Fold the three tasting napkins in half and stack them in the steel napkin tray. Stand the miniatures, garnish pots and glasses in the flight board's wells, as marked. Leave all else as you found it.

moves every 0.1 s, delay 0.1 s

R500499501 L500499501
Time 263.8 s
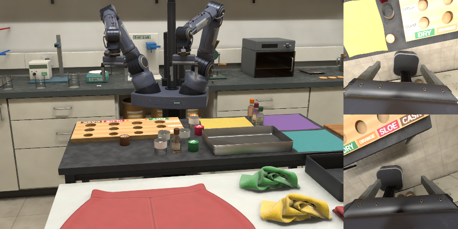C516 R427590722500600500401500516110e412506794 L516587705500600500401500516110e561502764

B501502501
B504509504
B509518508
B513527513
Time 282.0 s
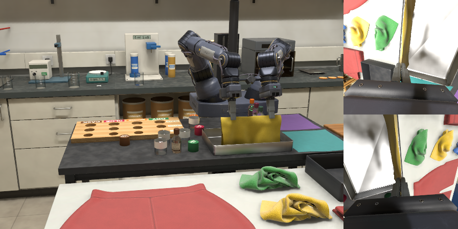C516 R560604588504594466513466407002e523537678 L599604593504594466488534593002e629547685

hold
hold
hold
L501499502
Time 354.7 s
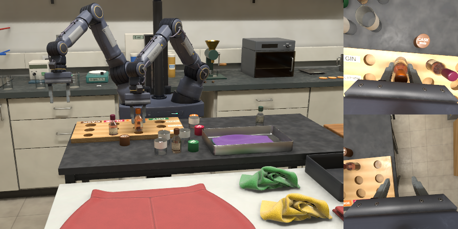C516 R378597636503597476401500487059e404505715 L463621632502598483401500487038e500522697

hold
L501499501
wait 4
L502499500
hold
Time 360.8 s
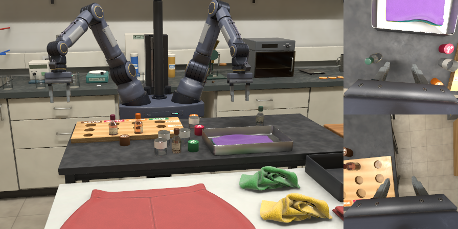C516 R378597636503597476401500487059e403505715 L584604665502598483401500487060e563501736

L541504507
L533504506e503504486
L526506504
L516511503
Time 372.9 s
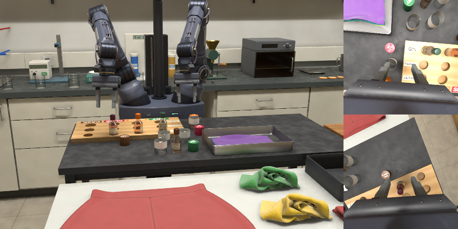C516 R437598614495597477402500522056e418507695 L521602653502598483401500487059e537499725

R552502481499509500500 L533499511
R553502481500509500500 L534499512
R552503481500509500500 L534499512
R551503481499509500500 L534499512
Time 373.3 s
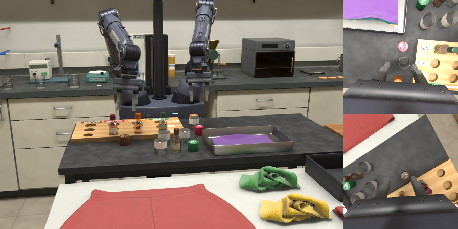C516 R459599605491597478406500535056e432512683 L536601657502598483401500487059e546498731

R550503481499509499500 L535499512
R548503482500508499500 L534499512
R545504483500508500500 L533499513
R543505484499507500500 L534499513
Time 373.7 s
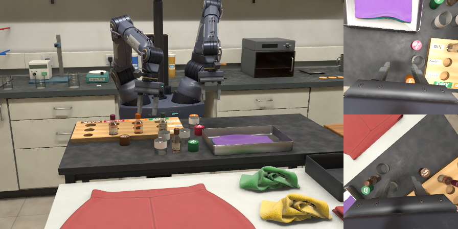C516 R480601597488597479412500547056e449521674 L550601662502599483401500487059e555499737

R539505486499506500500 L534498512
R534505488500506500500 L532499511
R529505489500505499500 L531499511
R524505490499503499500 L530499511
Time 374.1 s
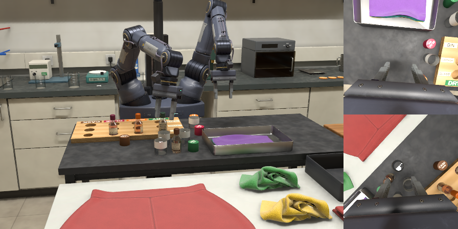C516 R496604591487597480416500555056e462532668 L565601667502598483401500487059e560500743

R518506493499502500500 L530499512
R513507495 L529499511
R508508496 L529499511
R505510497 L529499512
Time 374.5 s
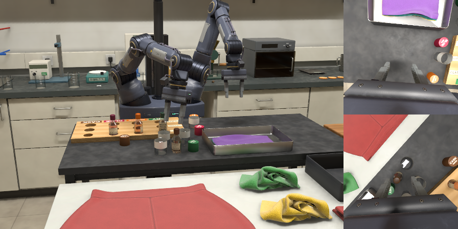C516 R502607588486597480417500556056e468539665 L578601671502598483401500487059e563501746

R504513498 L531499513
R504514498 L531499512
R503515499 L527499511
R502516499 L524499510
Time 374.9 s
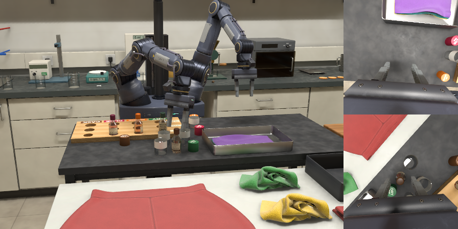C516 R505613587486597480417500556056e470544664 L591601676502599483401500487059e564501748

R501516500 L519499508
R499515500 L515499507
R499516501 L511499505
R499517501 L509499505
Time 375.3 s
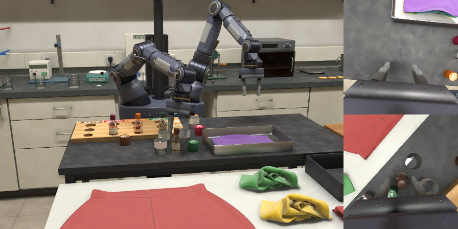C516 R505620587486597480417500556056e471547663 L599601679502598483401500487059e564501746

R499516501 L507499504
R499515501 L505499504
R499511501 L503499503
R499507501 L502499502
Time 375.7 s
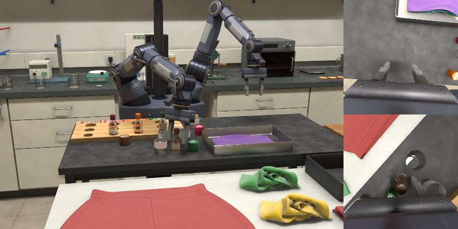C516 R505627587486597480417500556056e471549662 L601601680502598483401500487059e564501746

R499503501
hold
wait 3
R498499501 L498499501
R497499501 L497499501
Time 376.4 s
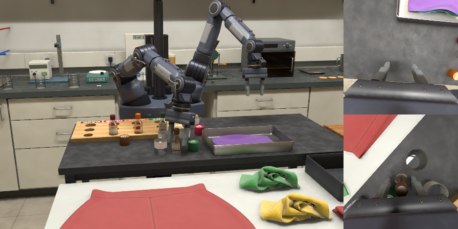C516 R505628587486597480417500556056e471549662 L602601680502599483401500487059e564501746

L497499501
hold
R499499501
hold
R499499501500501500496
hold
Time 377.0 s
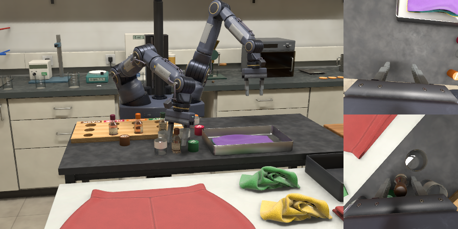C516 R505628587486597480417500556056e471549662 L601601680502599483401500487059e564501746

hold
hold
R499499501500500499496
hold
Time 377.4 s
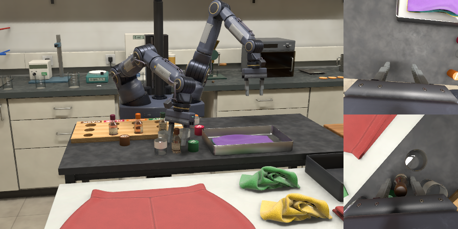C516 R505628587486597480418500557052e471549662 L601601680502599483401500487059e564501746

R498499501500500500496
hold
R499499501500500500496
hold
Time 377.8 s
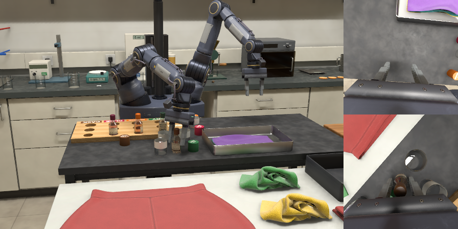C516 R505628587486597480418500557040e471549662 L601601680502599483401500487059e564501746

R499499501500500500496
hold
R499500501500500500496
hold
hold
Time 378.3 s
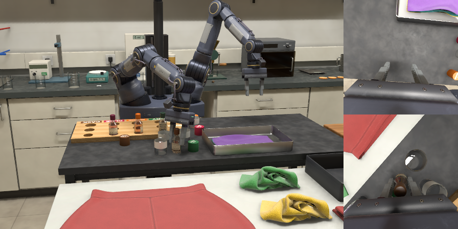C516 R505628587486597480418500557038e471549662 L601601680502599483401500487059e564501746

hold
R499493501
R499485501
R499477502
R498473503
R497470503
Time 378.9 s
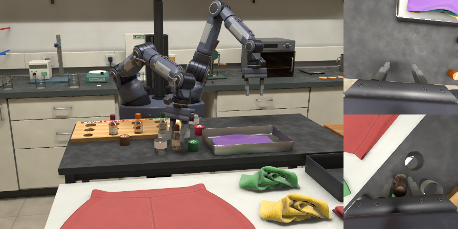C516 R505621587486597480418500557038e470546663 L601601680502599483401500487059e564501746

R493470504
R482470507
R471473510e475469508
R464482511
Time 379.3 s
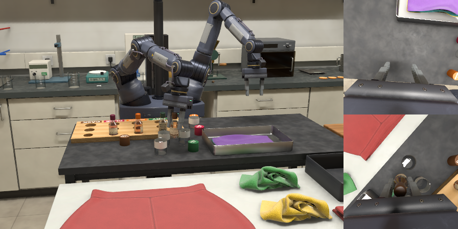C516 R500609589486597480418500557038e464535666 L601601680502599483401500487059e564501746

R461492512
R458498512
R453499511
R449499512
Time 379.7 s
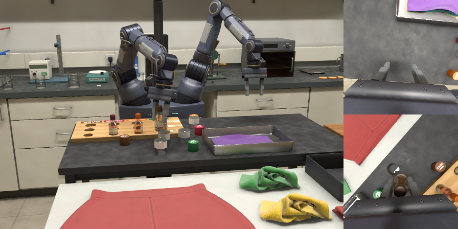C516 R483606594486597480418500557038e451524671 L601601680502599483401500487059e564501746

R447499512
R447498513
R445499513
R447499514
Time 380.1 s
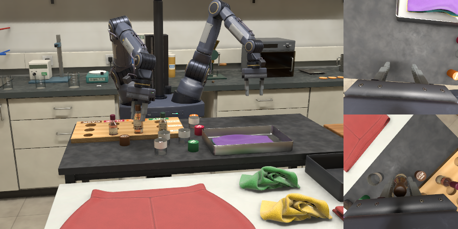C516 R460606599486597480418500557038e437516677 L601601680502599483401500487059e564501746

R450499515
R451499517 L499499501
R453500519
R452502522
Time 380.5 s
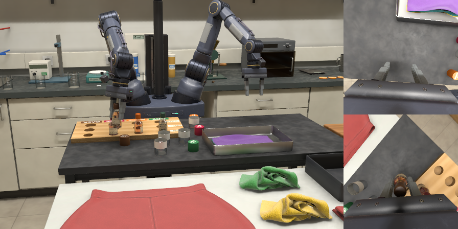C516 R439606605486597480418500557038e426512684 L601601680502599483401500487059e564501746

R451505525
R452507526
R456509526
R465510523
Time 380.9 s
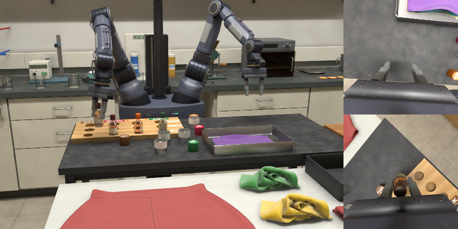C516 R418609615486597480418500557038e417508693 L601601680502599483401500487059e564501746

R474511520
R485511514
R493512510
R497513508
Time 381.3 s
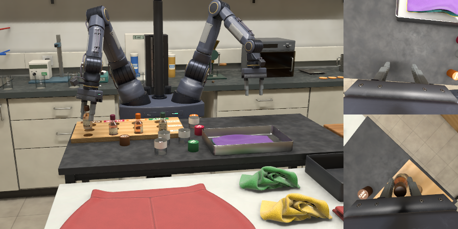C516 R409614622486597480418500557038e414508695 L601601680502599483401500487059e564501746

R498514507
R499512505
R499508503
R499503502
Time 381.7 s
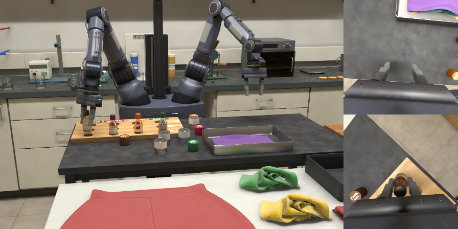C516 R408619624486597480418500557038e414509693 L601601680502599483401500487059e564501746

hold
R500499501
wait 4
R500499501
hold
hold
R501500501
R501501501
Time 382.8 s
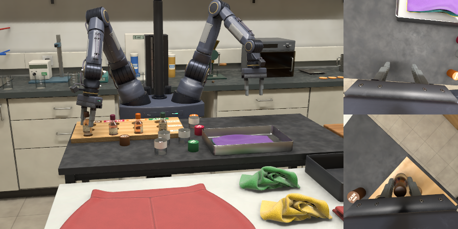C516 R408621625486597480418500557038e414509693 L601601680502599483401500487059e564501746

R500503501
R500504500
R500505500
R499505501
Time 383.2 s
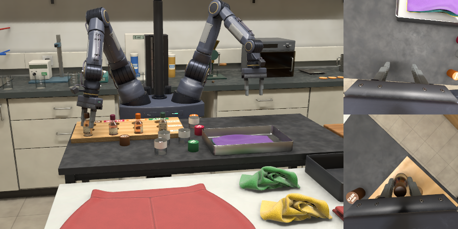C516 R409622624486597480418500557038e414510691 L601601680502599483401500487059e564501746

R499505502
R500504501
R500503501
R500502501
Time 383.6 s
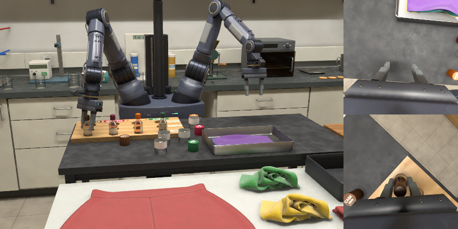C516 R408625624486597480418500557038e415511690 L601601680502599483401500487059e564501746

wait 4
R500500501500500500522
hold
hold
hold
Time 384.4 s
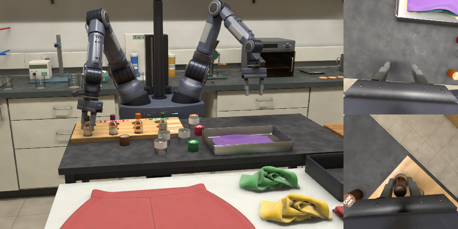C516 R408625625486597480418500557038e415511690 L601601680502599483401500487059e564501746

hold
hold
hold
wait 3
R500493502
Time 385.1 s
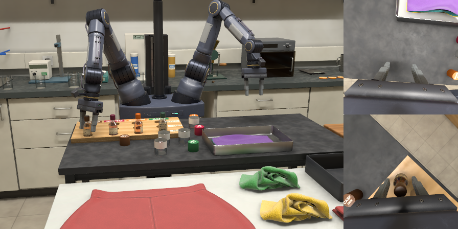C516 R408625625486597480418500557060e415511689 L601601680502599483401500487059e564501746

R501486503
R501480504e494494515
R502476504500499500500
R501472502
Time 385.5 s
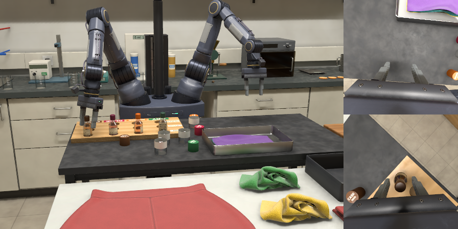C516 R409619626486597480418500557060e413508695 L601601680502599483401500487059e564501746

R502469500501498500504
R502468497502494499500
R503469494502490499500
R506481492503487499500
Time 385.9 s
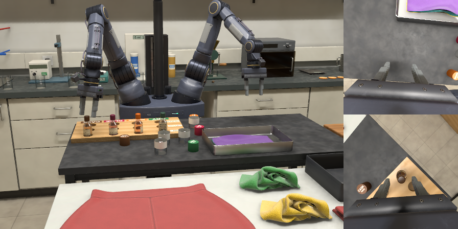C516 R410606625488597481414500551060e412506702 L601601680502599483401500487059e564501746

R511494491503487499500
R519500489504485499500
R525501489504483499500
R532501489504482499500
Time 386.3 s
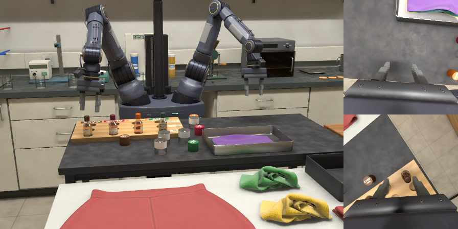C516 R416603620493598484405499532064e412508697 L601601680502599483401500487059e564501746

R535501489504482499500
R538502488504482499500
R537502489504483499500
R536502491503485499500
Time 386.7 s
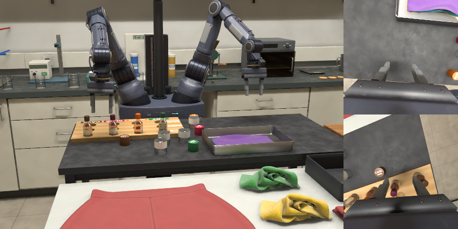C516 R431604615498599489400499506064e416511688 L601601680502599483401500487059e564501746

R533503492502487499500
R527503494502491499500
R523505496501494500500
R516512499501497500500
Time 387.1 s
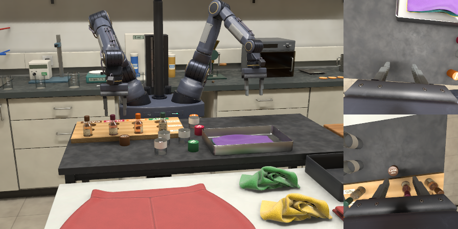C516 R444605612501600492401500490064e419514683 L601601680502599483401500487059e564501746

R512520500
R508529501
R507536501
R504533501
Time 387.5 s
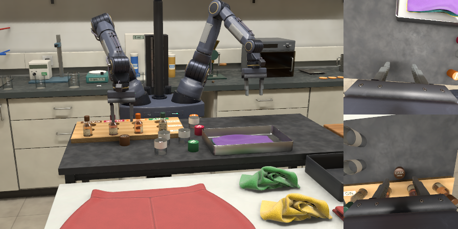C516 R450616611501600494401500487064e423518676 L601601680502599483401500487059e564501746

R502526501
R500519501
R499517501
R499515501
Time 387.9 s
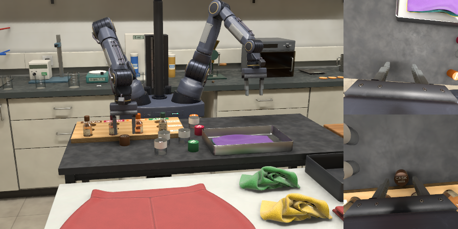C516 R451627611501600493401500487064e425522672 L601601680502599483401500487059e564501746

R499512501
R499508501
R499505501
R500502501
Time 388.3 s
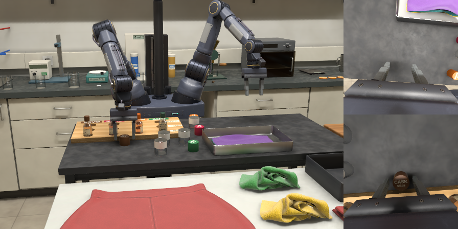C516 R451632611501600494401500487064e425524670 L601601680502599483401500487059e564501746

hold
hold
hold
R499499501499500500497
hold
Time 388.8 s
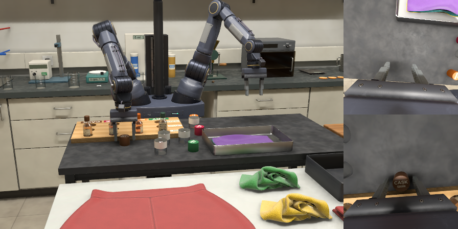C516 R451632611501600493401500487064e425524671 L601601680502599483401500487059e564501746

R499500501
hold
R499500500500500500497
hold
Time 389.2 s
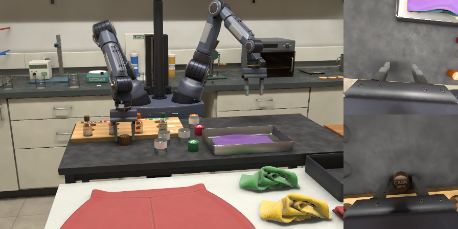C516 R450632611501600493401500487058e425524670 L601601680502599483401500487059e564501746

R499499501500500500497
hold
R500499501500500500497
hold
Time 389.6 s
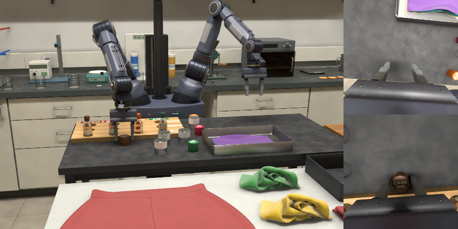C516 R450632611501600493401500487055e425524671 L601601680502599483401500487059e564501746

R500499501500500500497
hold
R499499501500500500497
hold
